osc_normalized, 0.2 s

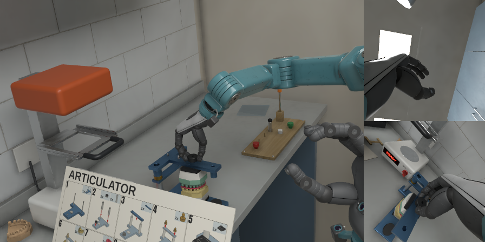R 496 -354 1065, 0 -1 -100, 83 -55 0, 22, tips 14 28 124, 24 64 125, 6 65 125. L 384 216 1344, 85 -6 52, 53 9 -84, 36, tips 15 -21 124, 24 -72 126, 6 -72 125. Base. Camera 548 677 1600, -3 -92 -38, -99 8 -11

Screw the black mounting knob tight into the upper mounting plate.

[0.002, 0.000, 0.011, 0.005, -0.006, 0.012, 0.85, -0.003, -0.022, 0.003, 0.002, 0.015, 0.002, 0.001, 0.012, 0.006, 0.000, 0.000, 0.000, 0.000, 0.000, 0.000, 0.24, 0.000, 0.000, 0.000, 0.000, 0.000, 0.000, 0.000, 0.000, 0.000, 0.000, 0.000, 0.000]
